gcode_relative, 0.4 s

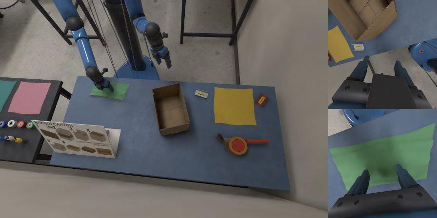R 478 16 36, 0 0 -100, 4 100 0, 71. L 361 438 258, 14 23 -96, -45 -85 -27, 70. Base. Camera 932 583 1067, -33 -11 -94, -17 98 -6

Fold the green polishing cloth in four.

T1 G91 G1 X-0.1 Y0.1 Z-1.6 A0.0 B0.0 C0.2 S71.5
T2 G91 G1 X-3.2 Y3.3 Z1.0 A0.3 B0.4 C-1.4 S70.2
